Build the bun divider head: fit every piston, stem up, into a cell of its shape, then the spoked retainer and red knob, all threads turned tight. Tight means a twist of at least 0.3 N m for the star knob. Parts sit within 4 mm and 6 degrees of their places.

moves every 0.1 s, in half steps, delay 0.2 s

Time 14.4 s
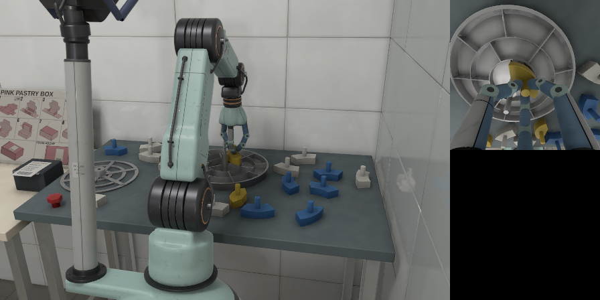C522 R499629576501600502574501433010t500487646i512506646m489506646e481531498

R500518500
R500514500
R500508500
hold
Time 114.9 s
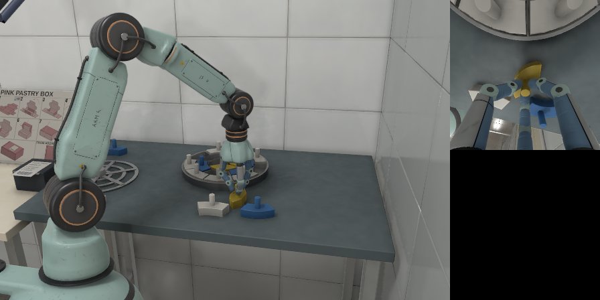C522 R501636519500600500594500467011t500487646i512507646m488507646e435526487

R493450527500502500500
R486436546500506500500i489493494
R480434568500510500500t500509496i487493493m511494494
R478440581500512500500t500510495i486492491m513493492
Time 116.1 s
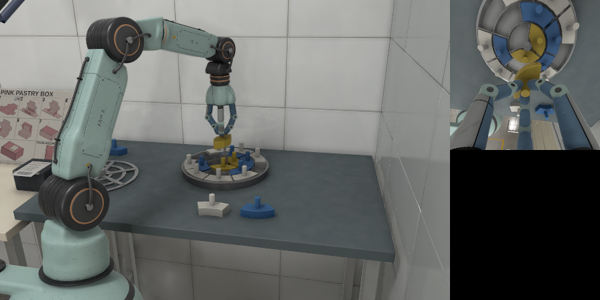C522 R488604564500600500586500448009t500488646i511507646m489506646e433530498

R480548566502508499500
R488578539
R496588516
R499578504
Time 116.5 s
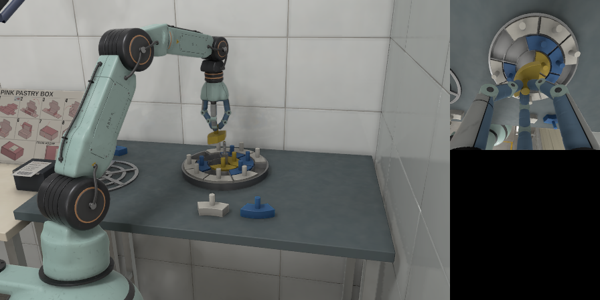C522 R484613579500600500582500443009t500488646i511507646m488506646e436537508

R499556498
R499532498500500500500
R499518498
R500510500i485490490m516494491
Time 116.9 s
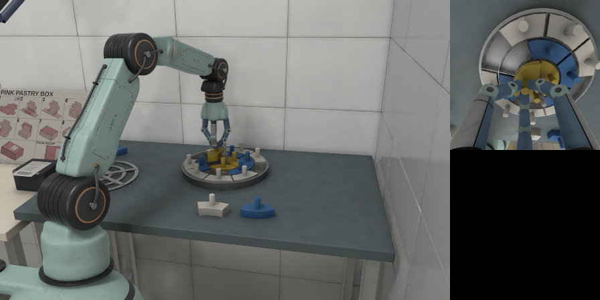C522 R484626579500600500582500443009t500488646i511507646m488506646e437539510

hold
R500502500
hold
hold
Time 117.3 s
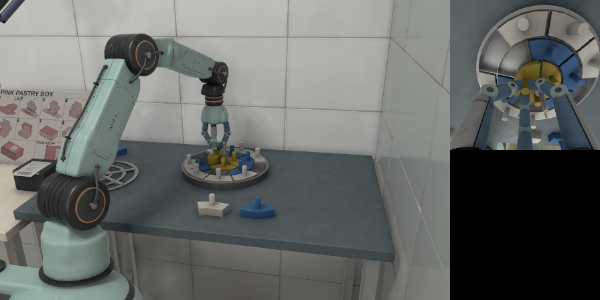C522 R484627579500600500582500443009t500488646i511506646m489506646e437540510

hold
R503502497
R507506494
R505508496
R502510499
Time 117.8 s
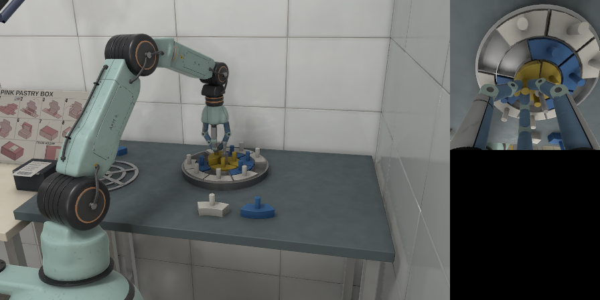C522 R484628579500600500582500443009t500488646i511506646m489506646e438540510

R500516500
R499522498
R501524496500502500500i484491491m514495493
R501524496m512496494
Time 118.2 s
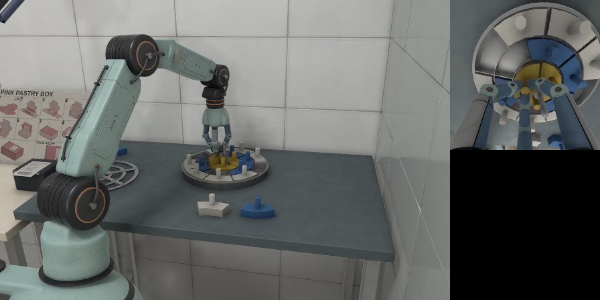C522 R484630579500600501582500443009t500487646i513505646m491505644e438540511

R500522494i482493490m511494493
hold
hold
hold
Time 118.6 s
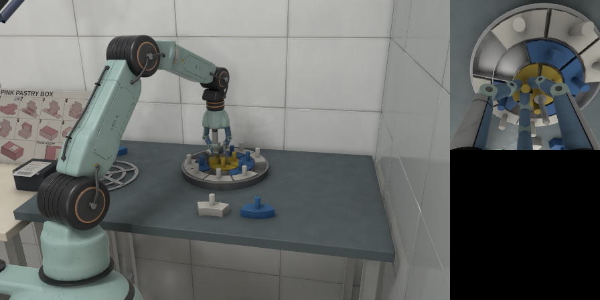C522 R485631579500600502582501443009t500486646i515504646m493503642e438540511

R499506490496498501500
R499498488
R501488489
R502480491
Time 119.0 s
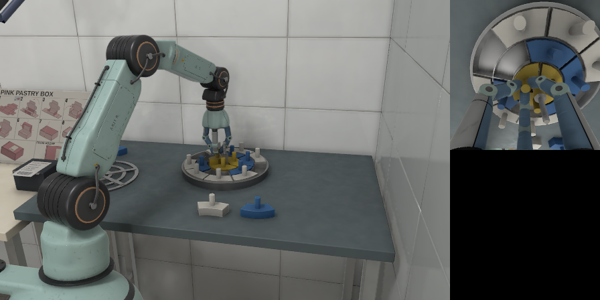C522 R484631579500600501582500443009t500486646i515504646m493503642e438540511

R501478496m512494493
R500480500i482491490
R501488502
R500494500
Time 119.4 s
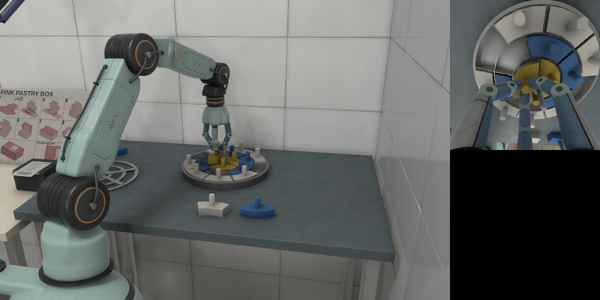C522 R485627578500600500582500443009t500487646i514506646m491504643e438539509

hold
hold
Ri483491491m514493492
hold
hold
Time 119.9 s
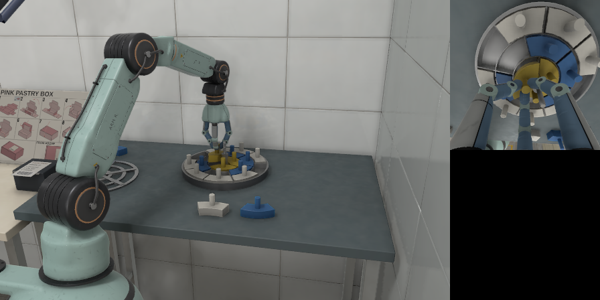C522 R484626578500600500582500443009t500487646i514505646m491504643e437539509

R498496501501500498500
R498492501505500494500
R494492502512502490500
R492496502515502487500
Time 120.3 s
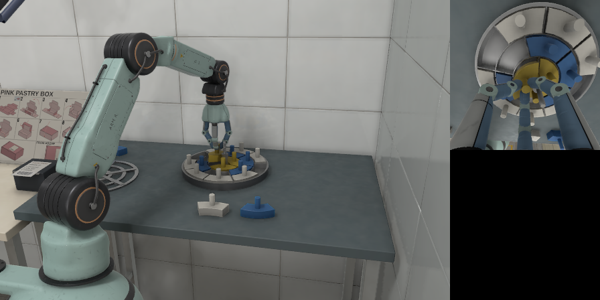C522 R484626578501600501582499443009t500487646i514505647m492504644e436538508

R492500500512500490500
R496504501508500493500
R500508500
R500506500
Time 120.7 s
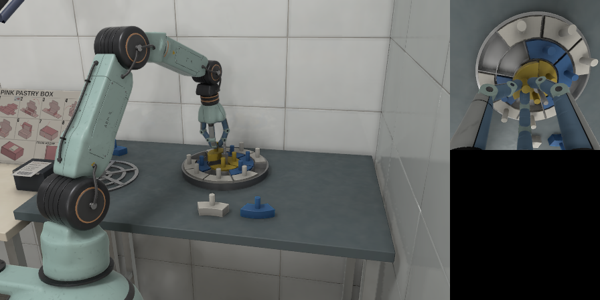C522 R483625578509599510582499443009t500487646i514505647m492504644e433534504

R500504500t499511495m514493491
R500502500
hold
hold
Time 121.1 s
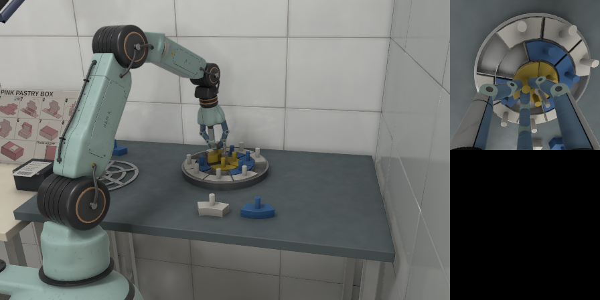C522 R483626578510599511582498442009t500486646i514505647m492504644e433534504

hold
R501500498502502499500
R505502494504504499500
R505504494504504499500
R503506497
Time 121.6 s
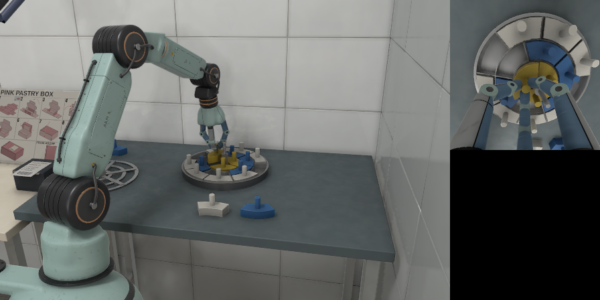C522 R484627578510599512581499442009t500486646i514505647m492504644e432533504

R500510500
R500512500
R500512500t499511495i483491490m515493490
R500510500
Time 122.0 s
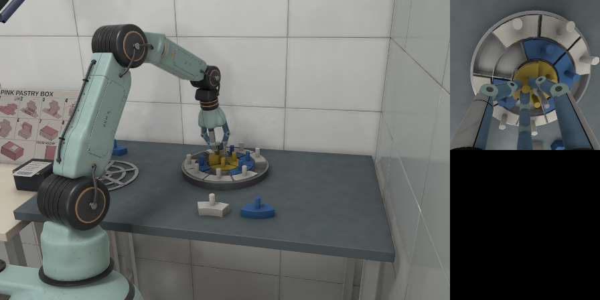C522 R484628578510599513580499440009t500486646i514505647m492504643e433534504

R500510500
R500512500
R500512500
R499512498
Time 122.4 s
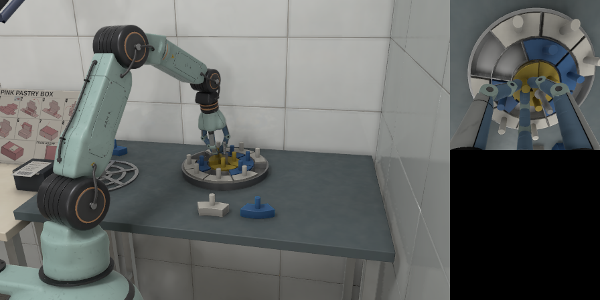C522 R484631578510599513580499441009t500486646i515505647m492504643e433534505

R499510498
hold
hold
hold
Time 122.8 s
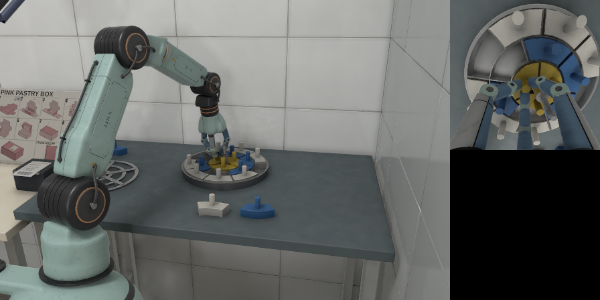C522 R484633578510599513580499441009t500486646i515505647m492504643e433535505

R500500500t499507497i489494495m509496494
R500502500t500501499i498499499m502499499
R500500500t500498500i501501500m499501500
R500496500t500496500i503502500m497502500
R500486500t500492500i506504500m493504501
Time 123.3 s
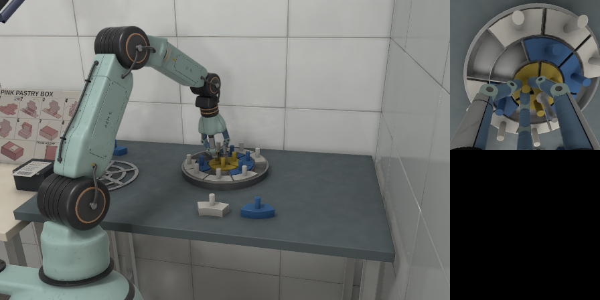C522 R484633577510599513580499440012t500485647i516505647m491505644e433535505

R500472500t500493500i505505499m490506502
R501446498i503505499m492505502
R501426489500498500500m495503502
R500424465498488501500i500502500
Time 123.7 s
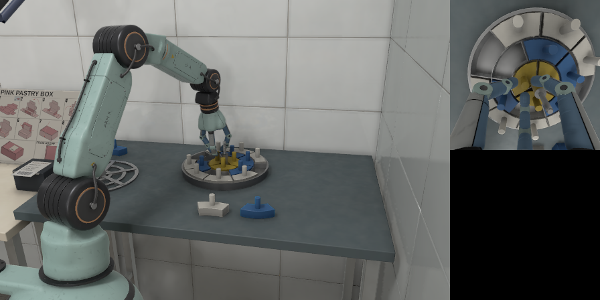C522 R484627577510599513580499441028t500477647i521510646m482510645e432533503

R499442438494478502500
R499464419492472500500m499501500
R499482411492466500500
R498496409492464500500
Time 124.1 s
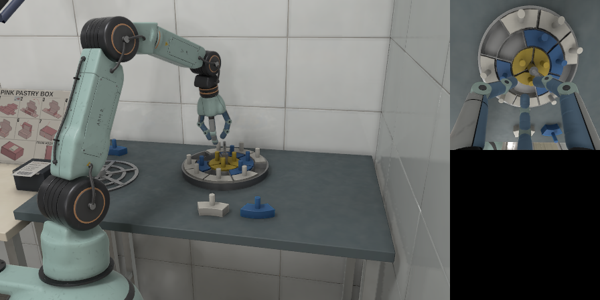C522 R484614565509599511588498452030t500477647i521512646m480511646e428527494

R500504408492464500500
R500508408490464501500
R498508409490464503500
R499508411490466503500
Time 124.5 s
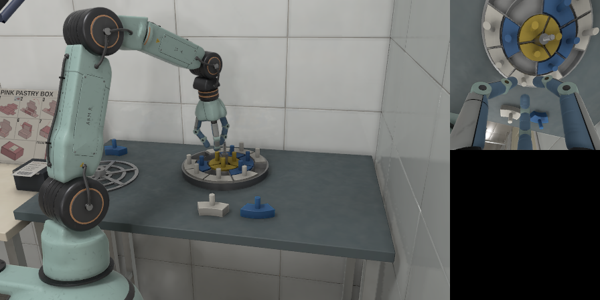C522 R484614545506599508598496478031t500477647i521512646m480512646e422522484

R500508408492464502500
R498508409492464502500
R498510409492464502500
R499516413493464504500
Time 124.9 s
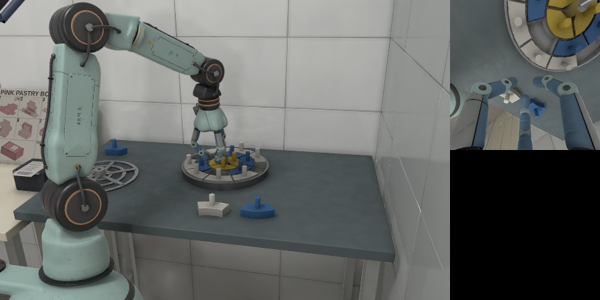C522 R484616526503600504600497505031t500477647i521512646m480512646e416520478

R500524415493466504500
R500536429494474502500
R499544448496484501500
R500538471
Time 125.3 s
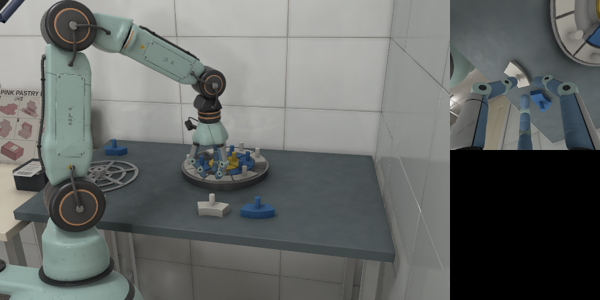C522 R483622508500600501596500529031t500477647i521512646m480512646e414519475

R500528487498498501500
R499516496
R500508500
hold
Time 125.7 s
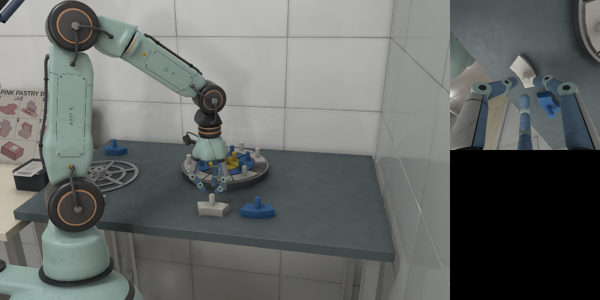C522 R483628504500600500595500532031t500477647i521512646m480512646e416520476

R500500500
R500500500
hold
R500502500t500505500i496498500m504498500
R500516500
R502530499t500505500i496498500m504498500
R502534499t500505500i496498500m504498500
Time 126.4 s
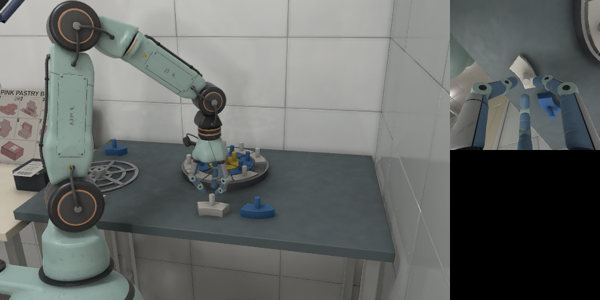C522 R483629504500600500595500532027t500479647i519511646m481511646e417520477

R499530498t500505500i496498500m504498500
R499518498t500505500i496498500m504498500
R500506500t500505500i496497500m504497500
Rt500501500i501500500m504497500
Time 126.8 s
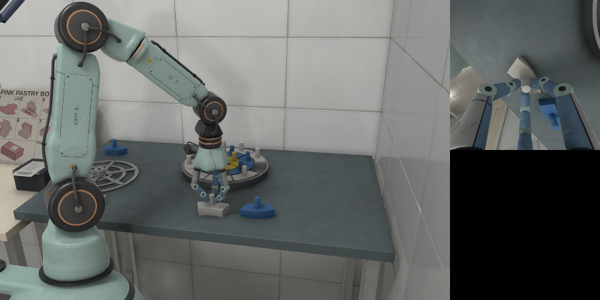C522 R484636503500600500595500532016t500485647i515509647m486509646e420520478

Rt500499500i501500500m504497500
Rt500499499m504497500
Rt500505498i495496498m503498498
R500498500t500510496i490494495m507496495
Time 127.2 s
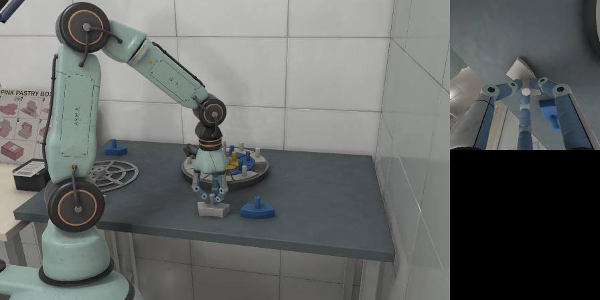C522 R484636503500600500595500532013t500486647i515509647m490506647e420520478

R501486502t500512495i486492493m510495493
R504472505500502500500
R511456516500510500500
R517444528500520500500m510494494
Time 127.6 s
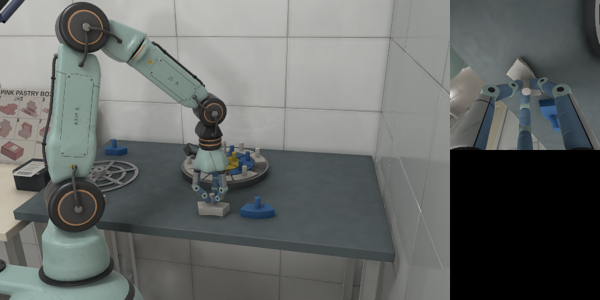C522 R484634504500600500595500531009t500489646i514509647m491505646e419520478

R521452538500530500500t500511495i485490492m512493493
R524466539500536500500t500512494i484489490m513492492
R524478541500538500500t500513493i483489489m514492491
R525482543500536500500
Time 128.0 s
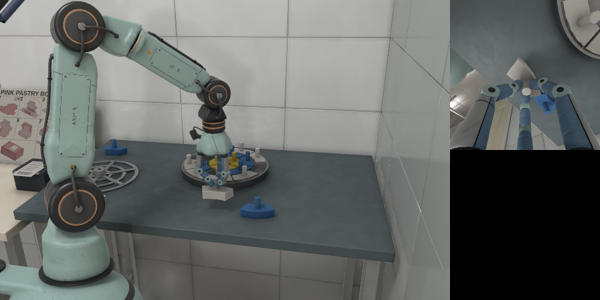C522 R487624510500600500599500514009t500489646i513509647m491505646e419520478

R525486543500536500500
R527490542500538500500i484489490m514493491
R527492544502538499500
R526494545502536499500
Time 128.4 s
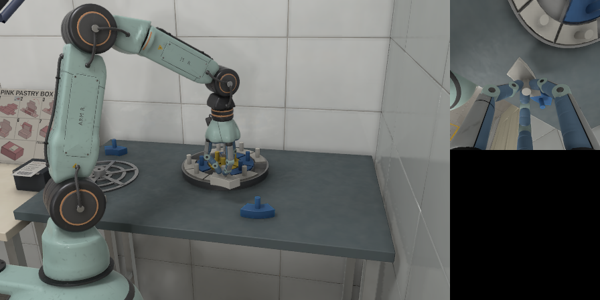C522 R493620519499600499599501486009t500489646i513509646m491505646e425522482

R526494545500538500500
R526492545499538498500
R527494542501538498500
R527494544502538499500
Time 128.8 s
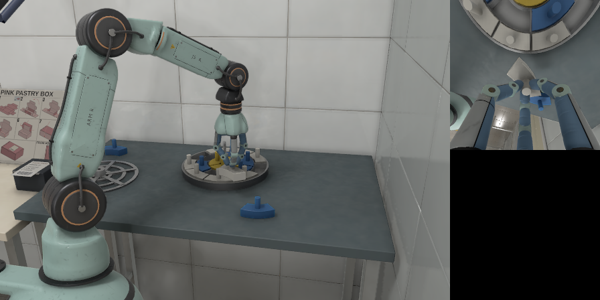C522 R498618529499600499591501459009t500489646i513509646m491505646e431525487

R526494545500538500500
R526494545500536500500i484488490
R526494545500536500500
R527494544502538499500
